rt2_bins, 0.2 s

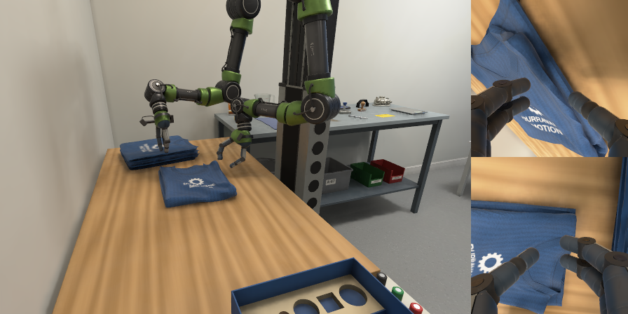R 503 -86 927, 0 5 -100, 7 -100 -5, 22, tips 0 -20 145, 12 20 147, -12 19 147. L 271 17 869, 57 -7 -82, -58 67 -46, 42, tips 0 30 145, 12 -29 146, -12 -29 146. Base. Camera 675 995 1284, -39 -85 -35, -91 42 0

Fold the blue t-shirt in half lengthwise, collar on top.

0 128 128 128 128 128 128 211 128 128 128 128 128 128 128 128 128 130 122 129 119 136 151 170 128 128 128 128 128 128 128 128 128 128 128 128
